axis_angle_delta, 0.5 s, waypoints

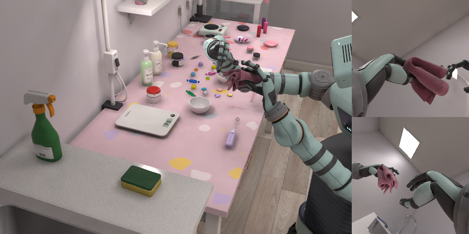R 726 -126 376, 53 79 -30, 1 34 94, 34, tips 13 16 104, 18 63 105, 4 62 106. L 729 4 396, 53 -84 14, -1 -17 -99, 20, tips 14 -41 101, 19 -58 107, 3 -89 105. Camera 1295 818 917, -34 -76 -56, -92 40 1

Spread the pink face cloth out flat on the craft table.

right position: 0.0 0.0 0.0; gripper: 3.4; thumb: 0.0 0.0 0.0; index: 0.0 0.0 0.0
left position: 0.0 0.0 0.0; rotation: 0.16 -0.96 0.23 0.1; gripper: 0.5; thumb: 0.0 -0.3 -0.1; index: 0.0 1.0 -0.2; middle: 0.0 0.0 0.0
